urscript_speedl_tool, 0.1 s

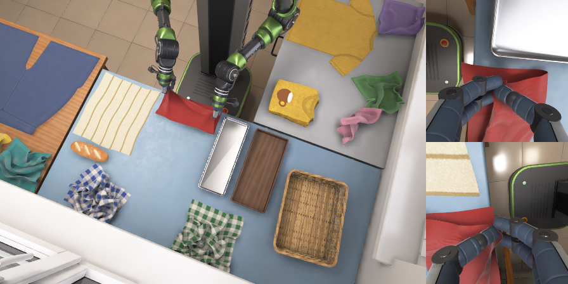R -199 1223 560, 0 100 0, 35 0 94, 0, tips 0 -5 142, 12 5 144, -12 6 145. L 29 1221 430, -7 98 -18, -31 -19 -93, 0, tips 0 5 143, 12 -2 144, -12 -7 145. Base. Camera 1268, 1 97 23, 100 -1 0

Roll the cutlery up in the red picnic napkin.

speedl(in_tool([0.005, 0.059, 0.002, 0.00, 0.00, 0.00]), a=5) # right
rq_move(255) # right
set_thumb([0.000, 0.000, 0.000]) # right
set_index([0.000, 0.000, 0.000]) # right
set_middle([0.000, 0.000, 0.000]) # right
speedl(in_tool([0.003, -0.043, 0.000, 0.00, 0.00, 0.00]), a=5) # left
rq_move(255) # left
set_thumb([0.000, 0.000, 0.000]) # left
set_index([0.000, 0.000, 0.000]) # left
set_middle([0.000, 0.000, 0.000]) # left
set_base([0.000, 0.000, 0.00])
